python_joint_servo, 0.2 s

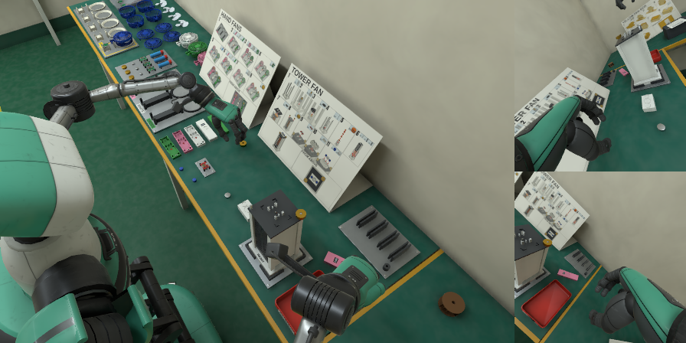R joints 141 91 -109 117 90 -77 18, 447 -359 333, 0 0 -100, 98 18 0, 33, tips 15 23 124, 23 71 125, 6 71 125, -10 40 66, -22 39 59. L joints 72 66 -68 89 122 -53 -52, 549 238 160, 7 -26 -96, -49 83 -26, 32, tips 15 -24 124, 24 -70 125, 6 -71 125, -10 -40 66, -22 -39 59. Torso joints 247. Base. Camera 214 -474 985, 31 53 -79, 84 -55 -4
right.servo_j([2.461, 1.580, -1.898, 2.047, 1.574, -1.345, 0.315])
right.gripper.move(0.033)
right.move_thumb(0.015, 0.023, 0.124)
right.move_index(0.023, 0.071, 0.125)
right.move_middle(0.006, 0.071, 0.125)
right.move_ring(-0.010, 0.040, 0.066)
right.move_little(-0.022, 0.039, 0.059)
left.servo_j([1.251, 1.145, -1.190, 1.551, 2.123, -0.924, -0.912])
left.gripper.move(0.032)
left.move_thumb(0.015, -0.024, 0.124)
left.move_index(0.024, -0.070, 0.125)
left.move_middle(0.006, -0.071, 0.125)
left.move_ring(-0.010, -0.040, 0.066)
left.move_little(-0.022, -0.039, 0.059)
torso.move(0.247)
base.move(0.000, 0.000, 0.000)

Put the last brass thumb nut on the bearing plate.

right.servo_j([2.461, 1.579, -1.898, 2.046, 1.575, -1.344, 0.314])
right.move_ring(-0.010, 0.041, 0.065)
right.move_little(-0.021, 0.039, 0.059)
left.servo_j([1.281, 1.069, -1.220, 1.387, 2.018, -0.953, -0.874])
left.gripper.move(0.033)
left.move_thumb(0.015, -0.023, 0.124)
left.move_index(0.024, -0.071, 0.125)
left.move_middle(0.006, -0.072, 0.125)
left.move_ring(-0.011, -0.040, 0.066)
left.move_little(-0.021, -0.039, 0.060)
